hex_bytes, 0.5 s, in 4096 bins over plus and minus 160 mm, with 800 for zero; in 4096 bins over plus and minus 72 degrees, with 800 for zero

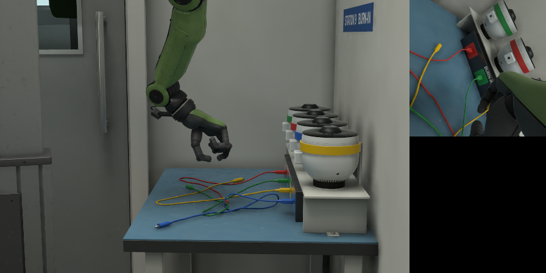R 25 314 1575, 21 92 -35, 90 -4 44, 6, tips 18 31 106, 18 62 108, 6 43 74, -10 40 66. Base. Camera 406, 0 16 99, 100 1 0

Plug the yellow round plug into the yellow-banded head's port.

5C97B8AAD873877946EEE800800800800800800800800800800800800800800800
